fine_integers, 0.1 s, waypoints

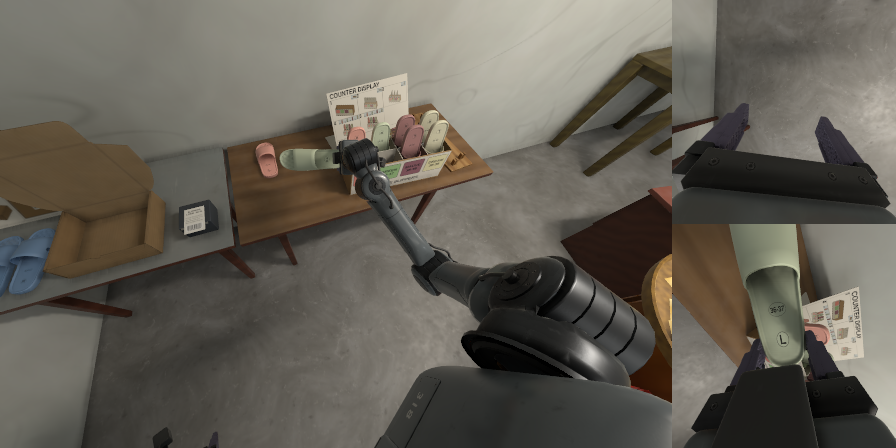R 560 -482 1046, 60 -39 -70, 49 -51 71, 58. L 326 328 867, 35 14 -93, -48 -82 -30, 94. Base. Head -49 60. Camera 204 -50 1585, 33 -37 -87, -75 -66 0
56005,-48217,104558,22079,9809,5566,5838,32569,32803,86694,-27588,8073,-4410,9400,0,0,0,-8476,10505

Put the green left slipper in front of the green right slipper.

55217,-54796,108388,17977,13789,3585,5572,32592,32779,86693,-27721,8087,-4285,9400,20,-10,-1,-8350,10529
